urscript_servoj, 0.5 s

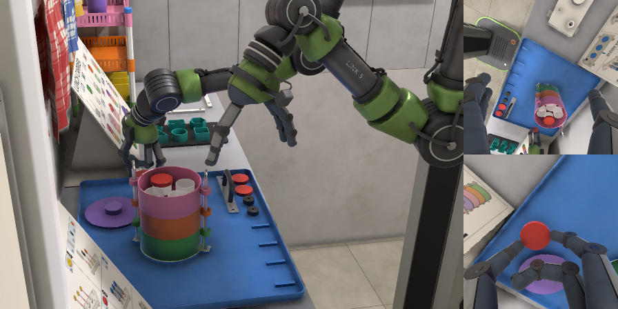R joints -8 17 69 -33 -62 -121, 610 -195 60, -1 1 -100, -75 66 2, 16, tips 0 -34 146, 12 21 147, -12 -22 98. L joints -9 -2 136 -20 -97 -158, 441 199 306, 0 0 -100, 93 37 0, 126, tips 0 79 143, 12 -78 144, -12 -79 144. Torso joints 755. Base. Camera 660 1103 761, -18 -87 -45, -98 19 2
servoj([-0.1454, 0.2938, 1.1994, -0.5707, -1.0824, -2.1122]) # right
rq_move(222) # right
set_thumb([0.000, -0.034, 0.146]) # right
set_index([0.012, 0.021, 0.147]) # right
set_middle([-0.012, -0.022, 0.098]) # right
servoj([-0.1633, -0.0408, 2.3743, -0.3427, -1.7011, -2.7528]) # left
rq_move(0) # left
set_thumb([0.000, 0.079, 0.143]) # left
set_index([0.012, -0.078, 0.144]) # left
set_middle([-0.012, -0.079, 0.144]) # left
set_torso([0.755])
set_base([0.000, 0.000, 0.0000])

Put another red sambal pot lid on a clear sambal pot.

servoj([-0.3883, 0.3321, 1.4595, -0.6635, -1.6407, -1.8429]) # right
rq_move(229) # right
set_thumb([0.000, -0.032, 0.146]) # right
set_index([0.012, 0.018, 0.147]) # right
servoj([-0.1630, -0.0407, 2.3734, -0.3424, -1.7004, -2.7528]) # left
set_thumb([0.000, 0.080, 0.143]) # left
set_index([0.012, -0.079, 0.144]) # left
set_base([0.000, 0.000, -0.0001])
